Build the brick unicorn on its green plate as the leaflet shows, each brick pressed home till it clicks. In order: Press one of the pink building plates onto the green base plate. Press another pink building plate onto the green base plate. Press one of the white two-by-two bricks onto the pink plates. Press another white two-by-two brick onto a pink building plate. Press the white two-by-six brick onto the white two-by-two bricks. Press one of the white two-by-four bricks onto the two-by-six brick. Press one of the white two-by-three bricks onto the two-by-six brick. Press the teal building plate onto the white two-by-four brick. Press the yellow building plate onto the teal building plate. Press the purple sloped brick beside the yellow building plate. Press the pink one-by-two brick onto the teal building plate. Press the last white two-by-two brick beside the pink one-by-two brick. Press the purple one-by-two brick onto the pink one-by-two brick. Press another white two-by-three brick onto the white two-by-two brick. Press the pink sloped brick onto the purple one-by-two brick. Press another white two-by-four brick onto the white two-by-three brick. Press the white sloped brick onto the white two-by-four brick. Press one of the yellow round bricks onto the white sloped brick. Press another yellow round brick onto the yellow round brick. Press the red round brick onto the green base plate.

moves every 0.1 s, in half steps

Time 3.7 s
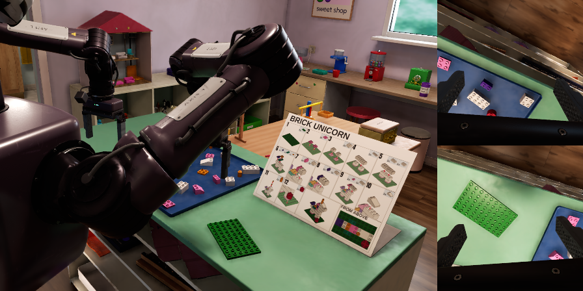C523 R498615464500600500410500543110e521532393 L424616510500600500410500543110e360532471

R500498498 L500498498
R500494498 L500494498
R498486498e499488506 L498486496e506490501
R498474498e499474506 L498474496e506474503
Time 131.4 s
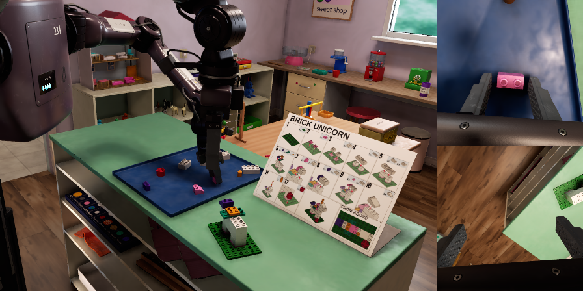C523 R504576405500600500504500600110e449493355 L508663548523597511544500410044e443545567

L500498498500502500460
hold
L496496499500500500460
L496496499500498500490
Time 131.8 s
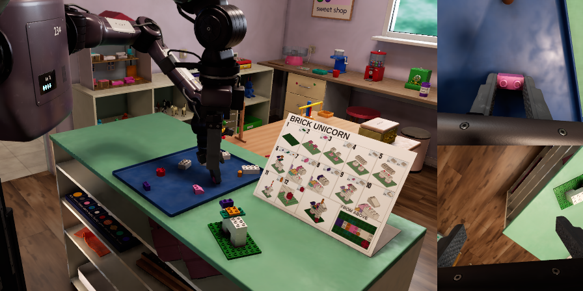C523 R504576405500600500504500600110e449493355 L508663548523597511543500410030e443545567

L498494498500500498490
L494474497500500500490
L487450492500498500500
L489438475500486500500
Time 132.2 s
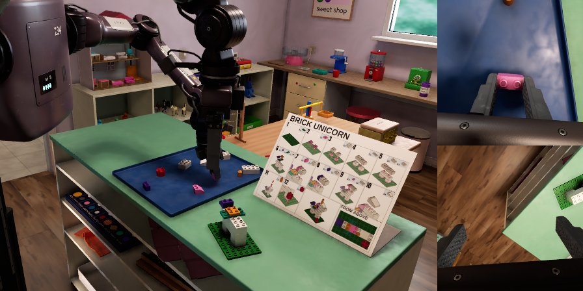C523 R504576405500600500504500600110e449493355 L507658547523597511544500410030e440543569

L493436457500472500500
L501444439502464500500
L509454428502464500500e556488467
L513464424500466502500
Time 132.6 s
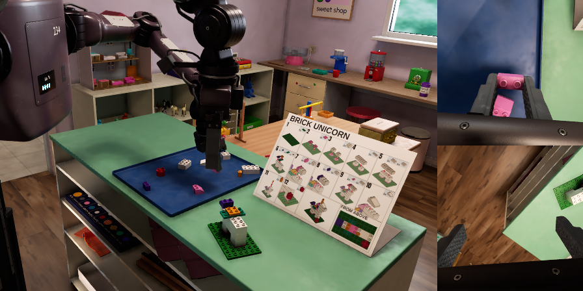C523 R504576405500600500504500600110e449493355 L507647537521596516561499421030e445540566

L514468422500466502500
L512472422500464500500
L512474422500464500500
L512476420500464500500
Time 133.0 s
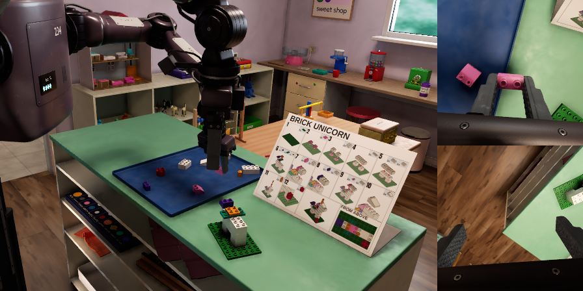C523 R504576405500600500504500600110e449493355 L511640518515597521582500442030e458540555

L512480416500464500500e565482419
L514484418500464500500e563470408
Re505500505 L516484417500464500500e555472405
L514488418500464500500e544482404
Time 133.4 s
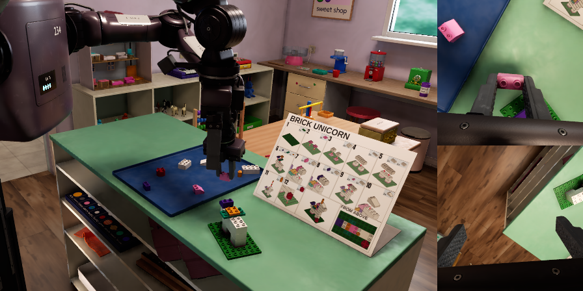C523 R504576404500600500504500600110e449493355 L514637500508597524594500466030e471535536

L514490418500464500500e538480397
L514494418500464498500e529482396
L514496418500466498500e521494397
L514500420500466500500e513504398
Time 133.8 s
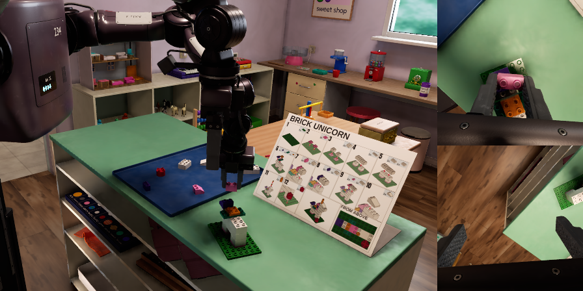C523 R504576404500600500504500600110e449493355 L518635484503597526599500490030e478532515

L512506422500464500500e510522402
L509510430500464500500
L507514443498466500500
L502522466500466498500
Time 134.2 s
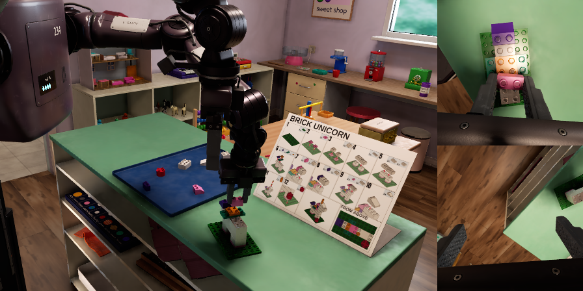C523 R504576404500600500504500600110e449493355 L521638466494597525598500520030e478538496

L498520484500468498500
L496514497500480500500
hold
L496498502
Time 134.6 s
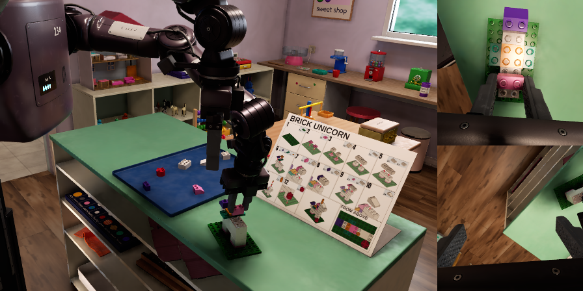C523 R504576404500600500504500600110e449493355 L522641464491596525594500535030e477542491

hold
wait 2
L497498504
L497498508
hold
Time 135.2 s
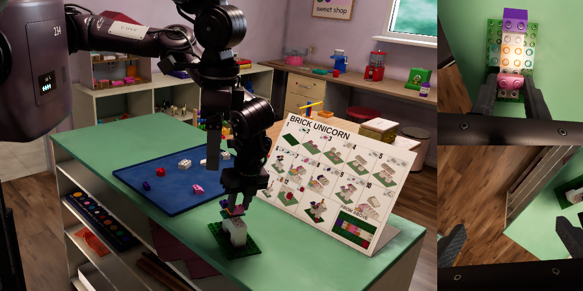C523 R504576404500600500504500600110e449493355 L522641464491596525594500535030e477542491

hold
hold
L494506503
L494514503
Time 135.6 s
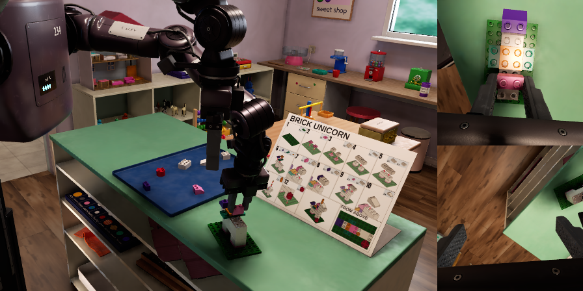C523 R504576404500600500504500600110e449493355 L521642465491596525594500535030e477542491

L495516505
L495516505
L495512507
L495504507
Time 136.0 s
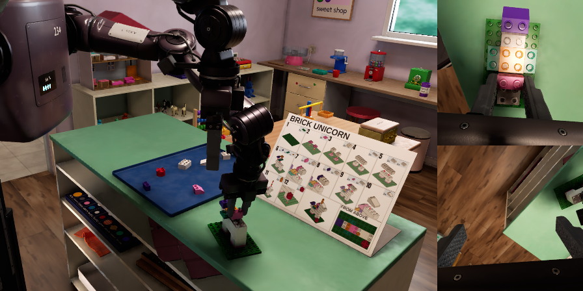C523 R504576404500600500504500600110e449493355 L521645465491596525594500535030e477545491

L495500507
hold
hold
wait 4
L497504504
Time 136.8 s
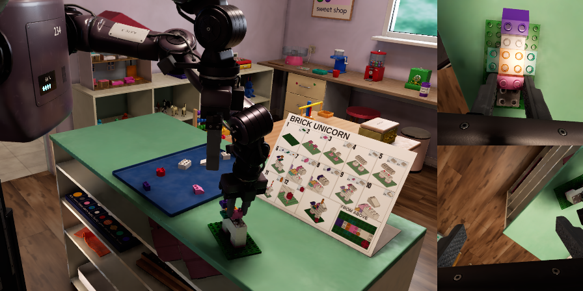C523 R504576404500600500504500600110e449493355 L521646465491596525594500535030e477545491

L497512504
L496516502
L496518502
L496516502
